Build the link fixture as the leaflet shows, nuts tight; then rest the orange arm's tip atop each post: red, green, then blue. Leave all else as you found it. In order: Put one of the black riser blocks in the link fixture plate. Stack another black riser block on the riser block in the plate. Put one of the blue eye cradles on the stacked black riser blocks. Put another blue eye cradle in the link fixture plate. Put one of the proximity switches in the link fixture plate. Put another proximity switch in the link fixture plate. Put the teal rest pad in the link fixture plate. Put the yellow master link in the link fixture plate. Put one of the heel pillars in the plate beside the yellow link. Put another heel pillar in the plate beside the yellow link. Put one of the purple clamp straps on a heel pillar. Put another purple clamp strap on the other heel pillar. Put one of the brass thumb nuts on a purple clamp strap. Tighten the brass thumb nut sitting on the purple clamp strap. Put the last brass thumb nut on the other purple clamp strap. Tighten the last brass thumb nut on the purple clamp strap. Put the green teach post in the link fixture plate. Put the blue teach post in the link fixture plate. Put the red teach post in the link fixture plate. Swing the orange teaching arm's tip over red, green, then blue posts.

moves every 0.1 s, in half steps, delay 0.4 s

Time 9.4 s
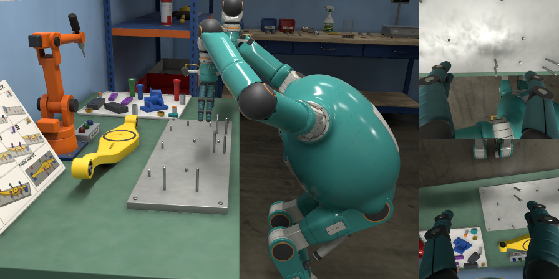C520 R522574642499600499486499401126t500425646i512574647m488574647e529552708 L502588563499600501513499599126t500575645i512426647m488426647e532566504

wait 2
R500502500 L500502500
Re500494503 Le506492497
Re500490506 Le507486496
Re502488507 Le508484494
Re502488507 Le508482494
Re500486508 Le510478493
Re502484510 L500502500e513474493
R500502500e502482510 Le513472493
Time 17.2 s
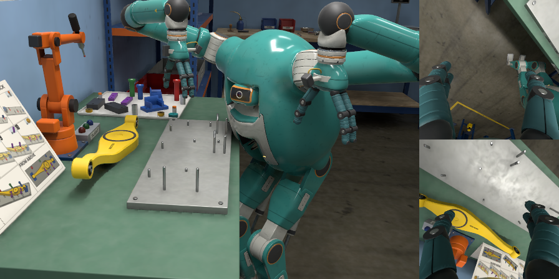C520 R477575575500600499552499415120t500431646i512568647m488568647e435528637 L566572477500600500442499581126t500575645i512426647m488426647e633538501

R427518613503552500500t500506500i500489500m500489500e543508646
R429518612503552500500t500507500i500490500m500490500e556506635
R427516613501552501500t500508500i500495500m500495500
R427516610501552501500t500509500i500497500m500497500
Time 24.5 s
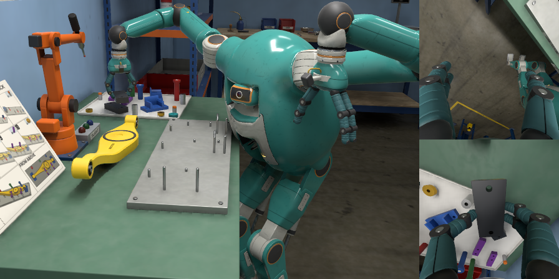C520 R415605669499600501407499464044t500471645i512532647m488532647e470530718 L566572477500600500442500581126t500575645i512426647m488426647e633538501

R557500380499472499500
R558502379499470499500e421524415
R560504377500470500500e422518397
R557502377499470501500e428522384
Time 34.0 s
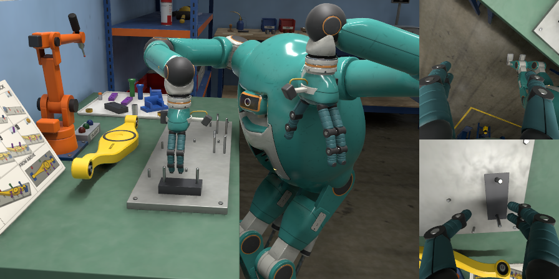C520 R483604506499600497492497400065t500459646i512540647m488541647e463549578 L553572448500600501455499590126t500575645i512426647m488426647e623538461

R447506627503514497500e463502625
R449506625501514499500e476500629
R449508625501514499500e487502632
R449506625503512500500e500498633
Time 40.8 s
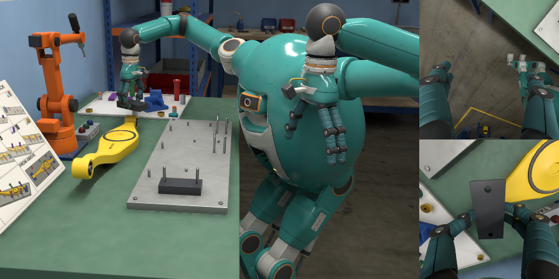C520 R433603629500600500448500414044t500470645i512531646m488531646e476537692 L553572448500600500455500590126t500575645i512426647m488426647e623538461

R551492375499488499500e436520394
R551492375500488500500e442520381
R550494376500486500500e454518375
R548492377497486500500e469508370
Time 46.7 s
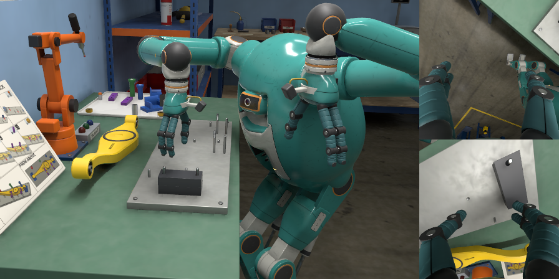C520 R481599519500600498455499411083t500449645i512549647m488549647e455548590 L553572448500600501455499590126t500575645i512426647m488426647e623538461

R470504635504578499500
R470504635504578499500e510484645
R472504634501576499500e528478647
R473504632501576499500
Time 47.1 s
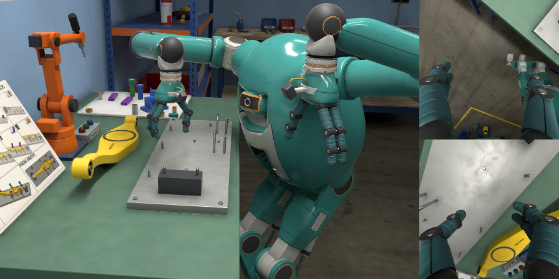C520 R474600549499600498414498450083t500449645i512549647m488550647e445548619 L553572448500600501455499590126t500575645i512426647m488426647e623538461

R473504632501574499500
R472502634503576500500
R473502632503576500500
R473502632501576499500
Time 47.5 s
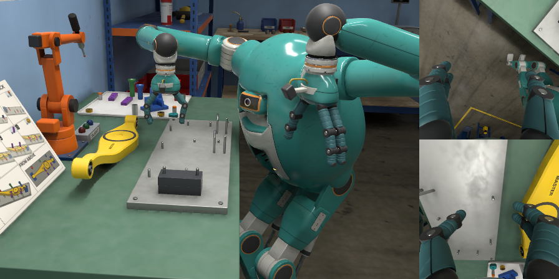C520 R468600578499600499400499506084t500449645i512549647m488550647e448545651 L553572448500600501455499590126t500575645i512426647m488426647e623538461

R472502634501576499500
R473502632503574500500
R473502632501574501500e621462553
R474502631501574501500e611470537
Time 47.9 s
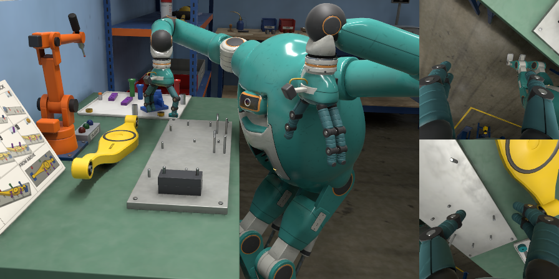C520 R462601608499600499420500560084t500449645i512549647m488550647e466539683 L553572448500600501455499590126t500575645i512426647m488426647e623538461

R473502632501574501500e595474522
R473504632503574500500e575476511
R473502632503576500500e559480504
R474502633501576501500e544486501
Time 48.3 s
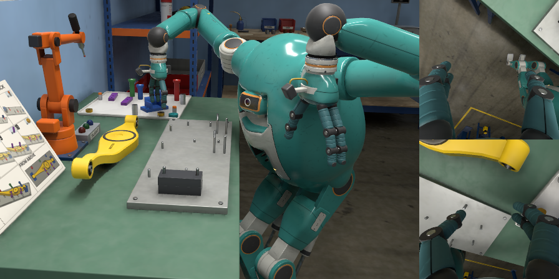C520 R456602637500600500466500594084t500449645i512549647m488550647e494529700 L553572448500600501455499590126t500575645i512426647m488426647e623538461

R474502631501574501500e528490499
R476504629501572501500e511494500
R477504619501568499500e500498500
R482502591503552500500
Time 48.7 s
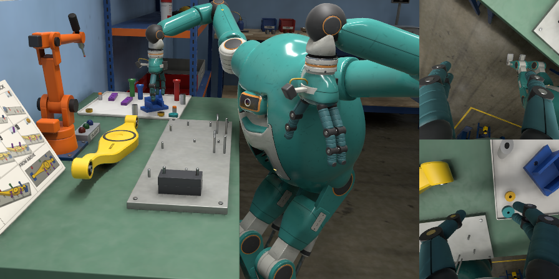C520 R450602667500600500523500597084t500449645i512549647m488550647e512524703 L553572448500600500455499590126t500575645i512426647m488426647e623538461

R488502558503532500500
R495500526501514501500
hold
R500500500
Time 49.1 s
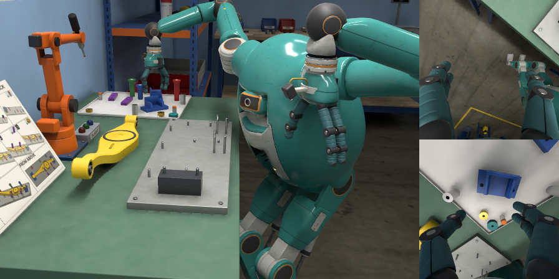C520 R444603695500600499571501570084t500449645i512549647m488550647e515523703 L553572448500600500455499589126t500575645i512426647m488426647e623538461

hold
R500500500500500500500
hold
hold
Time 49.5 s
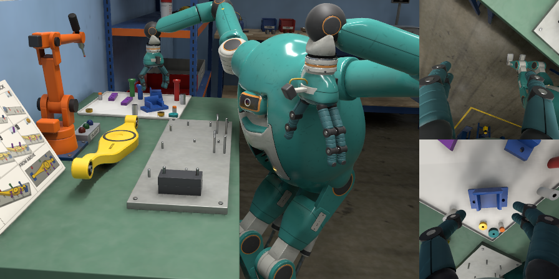C520 R443603703500600500581500558084t500449645i512549647m488550647e515522703 L553572448500600500455499590126t500575645i512426647m488426647e623538461

R497518500
R496540499500498500500
R496556499
R497562500500498500500
R500550500
R500532500
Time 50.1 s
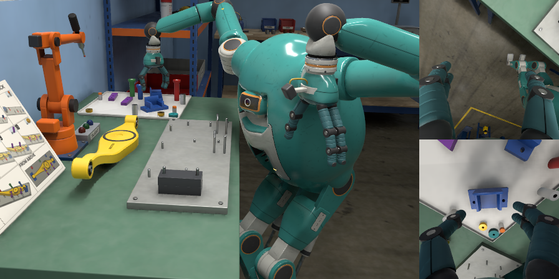C520 R443605703500600500581500559084t500449645i512549647m488550647e514523703 L553572448500600500455499590126t500575645i512426647m488426647e623538461

R500518500
R500508500
hold
hold
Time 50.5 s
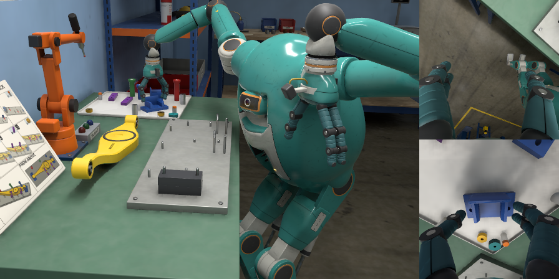C520 R442617703500600500580500560084t500449645i512549647m488550647e509525703 L553572448500600500455499590126t500575645i512426647m488426647e623538461

R500500500
hold
Rt500506500i500496500m500496500
R500502500t500514500i500488500m500488500
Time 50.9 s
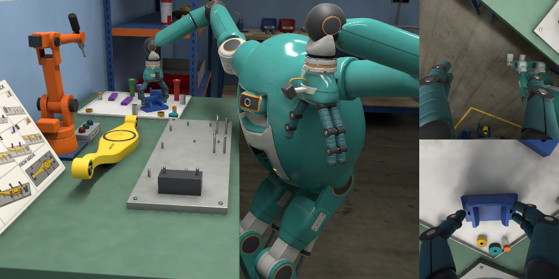C520 R442620703500600500580500560084t500449645i512549647m488550647e508525703 L553572448500600500455499590126t500575645i512426647m488426647e623538461

Rm500488500
R500502500t500508500i500489500m500489500
Rt500499500i500499500m500499500
Rt500510498i500493499m500492499
Rt500521496i500485498m500485498
Rt500529493i500479496m500479496
Rt500527493i500479496m500479496
R501490496500498500500t500529493i500476496m500476496
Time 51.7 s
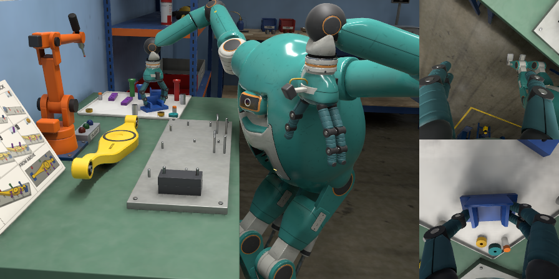C520 R442620703500600500580500560063t500460645i512541647m488540646e508525703 L553572448500600500455499590126t500575645i512426647m488426647e623538461

R503474486500496500500
R506454462500488500500e526494502
R513432432500476500500e533492504
R519428405500468500500e528488499
R522444388500462500500e513492498
R524466376499458499500e493502499
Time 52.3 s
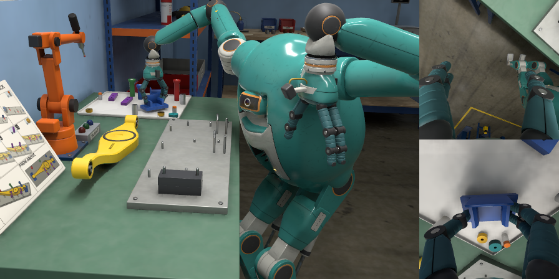C520 R442616700500600500579500562062t500461645i512540647m488540646e509524703 L553572448500600500455500590126t500575645i512426647m488426647e623538461

R524482371499456499500e474506498
R524492368499456499500e456512497
R526492367499456499500e439520494
R526492367499452499500e422526489
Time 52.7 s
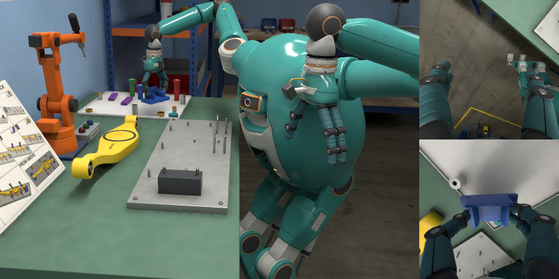C520 R447603679500600500560500580062t500461645i512540647m488540646e514522703 L553572448500600500455500590126t500575645i512426647m488426647e623538461

R527494368499450499500
R527494365497448500500
R526492369497444500500
R526492367499444499500
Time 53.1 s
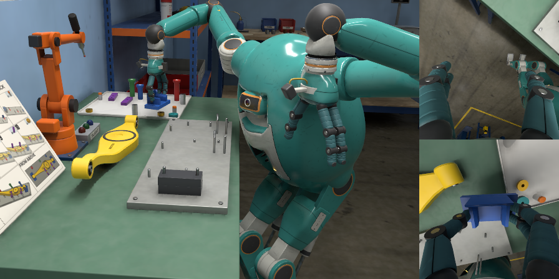C520 R452601650500600501530499595062t500461645i512540647m488540646e505525702 L553572448500600500455500590126t500575645i512426647m488426647e623538461

R526492367499448499500e372546399
R527492365499450499500
R528492366499454501500
R530494368500460500500
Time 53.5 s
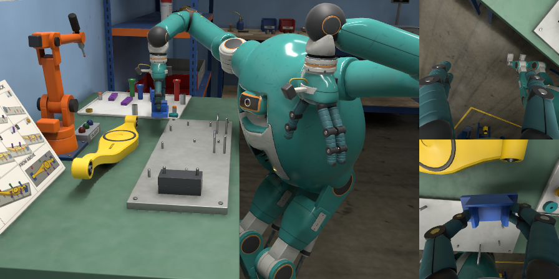C520 R458600620500600500489500599062t500461645i512540647m488540646e481533694 L553572448500600500455500590126t500575645i512426647m488426647e623538461

R529494369499466499500
R529494369499468499500e460512354
R530492368497466500500e479502352
R530492368499462501500
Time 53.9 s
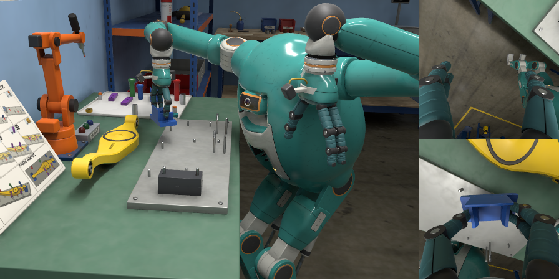C520 R464599590500600500454499589062t500461645i512540647m488540646e455543668 L553572448500600500455500590126t500575645i512426647m488426647e623538461

R530492368499458501500
R529492369497456500500
R530492368499456499500
R530492368499454499500
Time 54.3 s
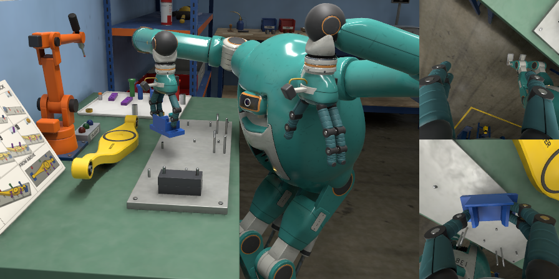C520 R470597561500600500432500574062t500461645i512540647m488540646e445547635 L553572448500600500455500590126t500575645i512426647m488426647e623538461

R530492368497454500500
R530492368497456500500e567490387
R526494372497458500500e577488394
R521498395497464500500e572494417
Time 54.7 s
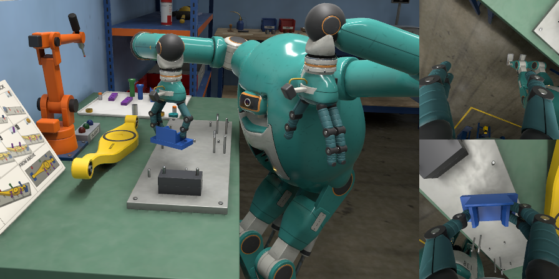C520 R477596532500600501412500548062t500461645i512540647m488540646e449548604 L553572448500600500455500590126t500575645i512426647m488426647e623538461

R514504430497474500500e553500445
R505504463497486500500e529500473
R500500486
hold
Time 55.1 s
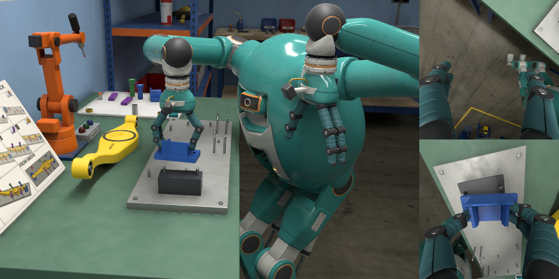C520 R484595504500600501401500517062t500461645i512540647m488540646e464546578 L553572448500600500455500590126t500575645i512426647m488426647e623538461

hold
hold
R499498501499500501500
hold
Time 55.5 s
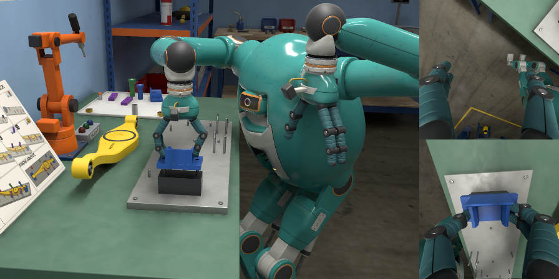C520 R485596497500600501400500507062t500461645i512540647m488540646e472546570 L553572448500600500455500590126t500575645i512426647m488426647e623538461

hold
hold
hold
R503502500
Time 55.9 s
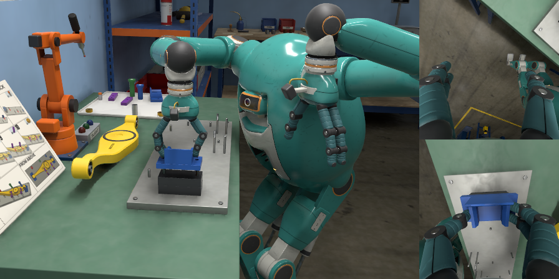C520 R485596497500600500400500507062t500461645i512540647m488540646e471546570 L553572448500600500455499590126t500575645i512426647m488426647e623538461

R503506500
R503508500500498500500
R501506501
R501508501
R500508500
R500508500
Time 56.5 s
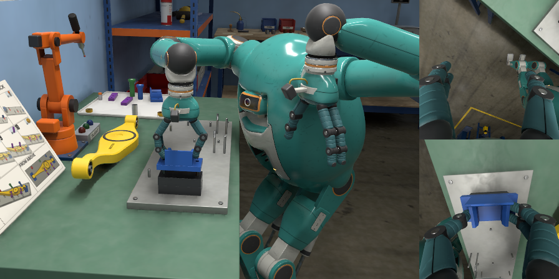C520 R485597497500600500400500507062t500461645i512540647m488540646e471547570 L553572448500600500455499590126t500575645i512426647m488426647e623538461

R500508500
R500508500
R500508500
R500508500
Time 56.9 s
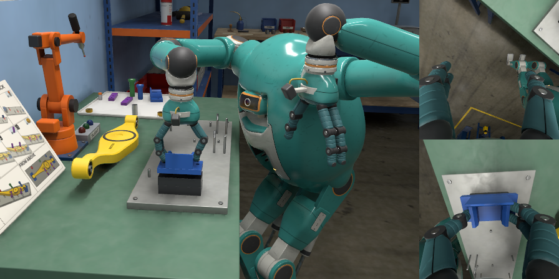C520 R485600497500600500400500507062t500461645i512540647m488540646e471548570 L553572448500600500455499590126t500575645i512426647m488426647e623538461

R500508500
R500508500
R500506500
hold
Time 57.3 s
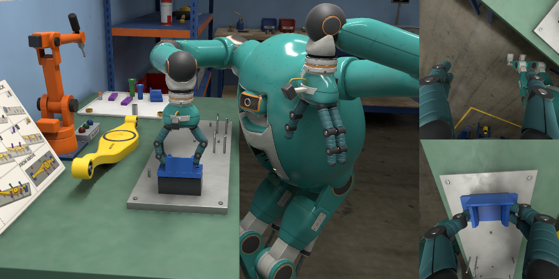C520 R485602497500600500400500507062t500461645i512540647m488540646e471549570 L553572448500600500455499590126t500575645i512426647m488426647e623538461

hold
R500502500t500515498i500488499m500488499
Rt500499500i500499500m500499500
R500500500500500500500t500499500i500501500m500501500
R500496500t500498500i500503500m500503500
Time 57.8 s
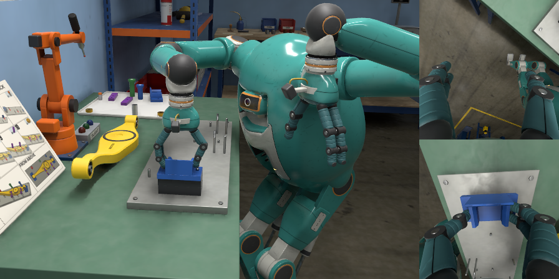C520 R485603497499600500400499507064t500460645i512541647m488540647e471551570 L553572448500600500455499590126t500575645i512426647m488426647e623538461

R501478501t500497500i500504500m500504500
R499460507500502500500t500492500i500508500m500508500
R492450534500506500500t500490500i500508500m500508500
R484454565500510500500t500493500i500505500m500505500e450472555
R477472599500516500500
R473496624501518499500
R473506632501520499500
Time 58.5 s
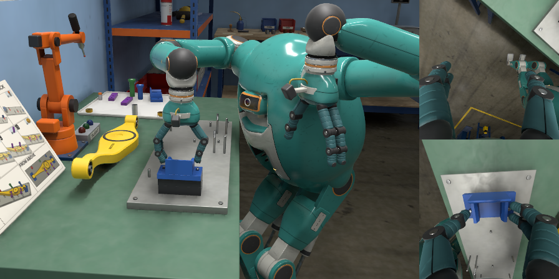C520 R485599498499600500400499507072t500456645i512545647m488545647e470548571 L553572448500600500455499590126t500575645i512426647m488426647e623538461

R472508634501522499500
R473506632501520499500e454502623
R472506636503520500500
R472506634503522500500
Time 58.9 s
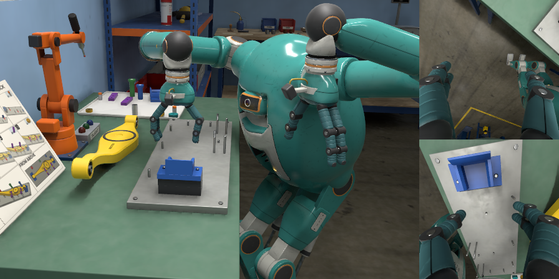C520 R481593518499600499402499518084t500449645i512550647m488550647e457545588 L553572448500600500455499590126t500575645i512426647m488426647e623538461

R472508634503522497500
R472508634503520497500
R473506632501520499500
R472506634501522499500
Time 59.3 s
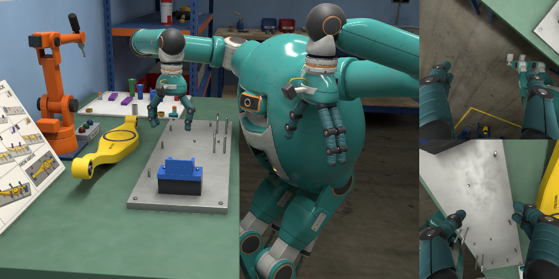C520 R475594547498600499406499533084t500449645i512550647m488550647e446546616 L553572448500600501455499590126t500575645i512426647m488426647e623538461

R473506632501520499500
R473506632503520500500
R473506632503520500500
R473506632501520499500
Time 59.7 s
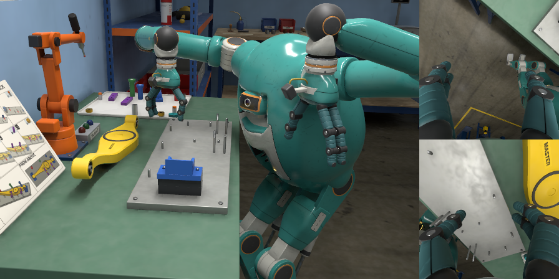C520 R468595576499600499412500548084t500449645i512550647m488550647e447546648 L553572448500600501455499590126t500575645i512426647m488426647e623538461

R474506633501522499500
R473504632500522500500
R472504634500522500500e633446555
R473504632501520501500
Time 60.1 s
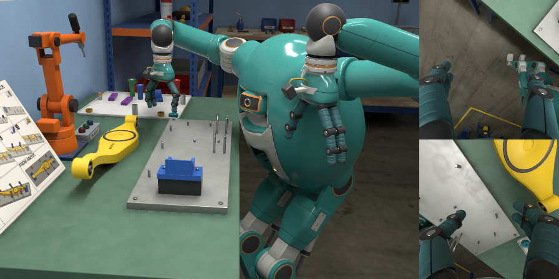C520 R462597606499600500421500561084t500449645i512550647m488550647e464541681 L553572448500600501455499590126t500575645i512426647m488426647e623538461

R473506632501520501500
R473506632501520499500
R471506631501520499500e555486506
R473506632501520501500e544494506
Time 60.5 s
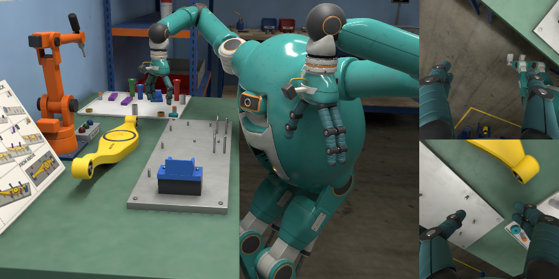C520 R456598635500600499432500573084t500449645i512550647m488550647e494528699 L554572448500600501455499590126t500575645i512426647m488426647e623538461

R474506631501520501500e531496502
R477504631501522501500e517500502
R479504632501522501500e506504503
R480504633501520501500e494506503
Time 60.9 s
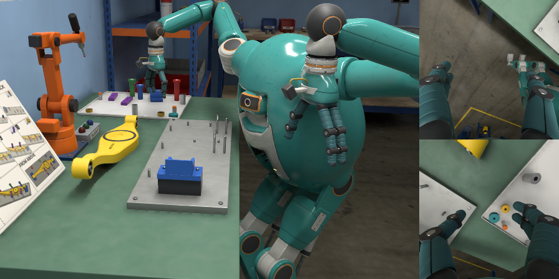C520 R450600665501600499444501583084t500449645i512550647m488550647e512522702 L553572448500600501455499590126t500575645i512426647m488426647e623538461

R481508635503520500500e483512503
R483506633503520500500e472516503
R481506632501520501500e460522504
R481506626501520501500
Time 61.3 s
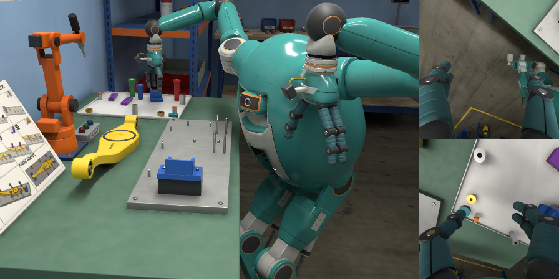C520 R445601694500600499458501591084t500449645i512550647m488550647e517522703 L553572448500600500455499590126t500575645i512426647m488426647e623538461

R484506621503520500500
R488504594503514500500
R490502562501508501500
R492502531501506501500
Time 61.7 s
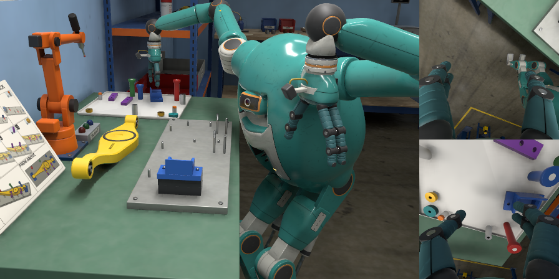C520 R441602724500600499472501596084t500449645i512550647m488550647e511525704 L553572448500600500455499590126t500575645i512426647m488426647e623538461

hold
R500500500501500499500
hold
hold
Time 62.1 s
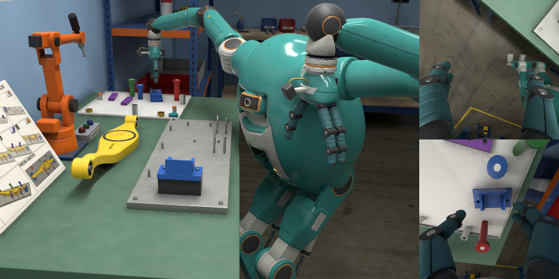C520 R439603745500600499483501599084t500449645i512550647m488550647e499531703 L553572448500600500455499590126t500575645i512426647m488426647e623538461

R499520499
R501542499500498500500
R500556497
R501562499
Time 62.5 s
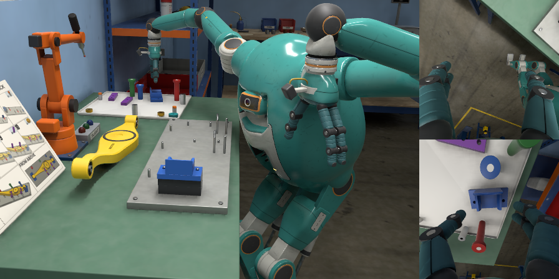C520 R439603747500600500484500599084t500449645i512550647m488550647e498532703 L553572448500600500455499590126t500575645i512426647m488426647e623538461

R501552499
R500534500
R500518500
R500508500
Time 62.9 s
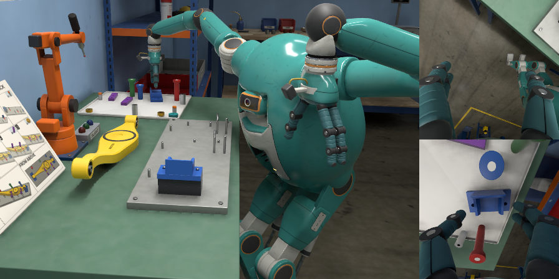C520 R439611746500600500483500599084t500449645i512550647m488550647e496533702 L553572448500600500455499590126t500575645i512426647m488426647e623538461

R500502500
hold
hold
R500500500t500506500i500496500m500496500
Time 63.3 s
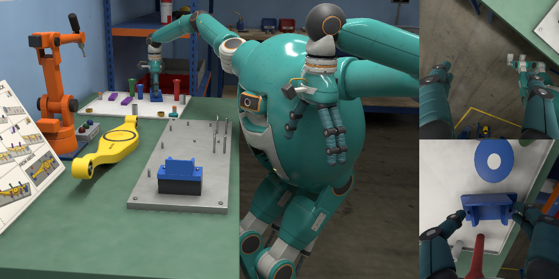C520 R439620746500600500483500599084t500449645i512550647m488550647e493535702 L553572448500600500455499590126t500575645i512426647m488426647e623538461

R500502500t500514500i500489500m500488500
Ri500488500m500488500
Rt500508500i500489500m500489500
Rt500499500i500500499m500499500
Rt500510498i500493499m500493499
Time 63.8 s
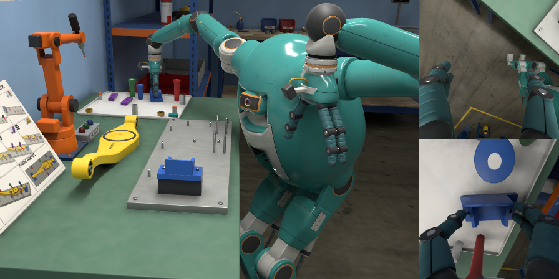C520 R439620746500600500483500599079t500452646i512548647m488548647e493535702 L553572448500600500455499590126t500575645i512426647m488426647e623538461

R500498500t500521496i500486498m500485498
R500484497500498500500t500529493i500479497m500478496
R501466493499494501500
R504438476499484501500t500529492i500477496m500476495
R505416457500472500500
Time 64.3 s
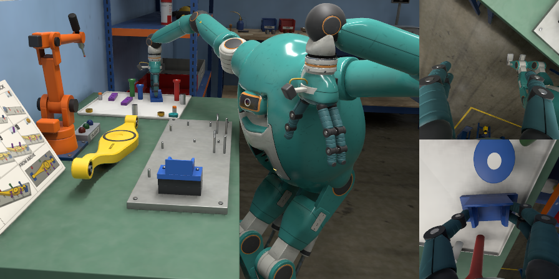C520 R439620746500600500483500599064t500460645i512541646m488540647e493536702 L553572448500600500455499590126t500575645i512426647m488426647e623538461

R509416433500456500500
R511434411500442500500e565472507
R512466395500432500500e555484506
R512490384499424499500
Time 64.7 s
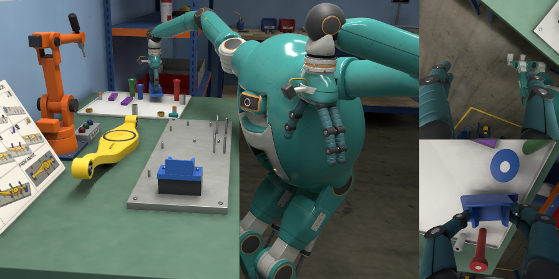C520 R439611742500600500474500597062t500461645i512540646m488540647e498533703 L553572449500600500455500590126t500575645i512426647m488426647e623538461

R513502377499420499500
R514504375497420500500
R514506375496420499500
R516506377497420497500e499508504
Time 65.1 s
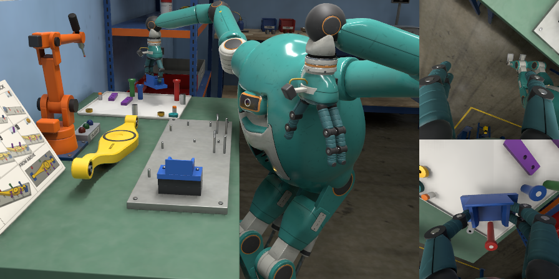C520 R442599722499600501434499575062t500461645i512540646m488540647e512526704 L553572448500600500455500590126t500575645i512426647m488426647e623538461

R519506377499418499500e492512506
R522506377497418500500e486510503
R526506378499420499500e473510499
R527506379499422499500e460512498
